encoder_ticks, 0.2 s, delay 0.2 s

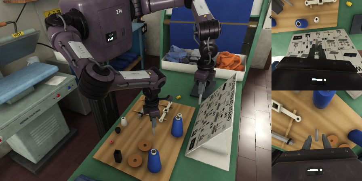R joints 71 18 -109 97 -67 -22 -61, 356 -34 98, 1 -1 -100, 76 -65 1, 36. L joints 99 29 -112 89 -72 8 151, 518 144 256, 0 0 -100, -3 100 0, 11. Torso joints 911. Base. Camera 750 -549 756, -57 59 -57, 76 64 -9
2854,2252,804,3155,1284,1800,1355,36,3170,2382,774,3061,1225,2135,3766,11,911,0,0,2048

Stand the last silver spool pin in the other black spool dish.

2847,2250,799,3144,1293,1797,1346,0,3170,2383,774,3062,1225,2135,3766,0,911,0,0,2048
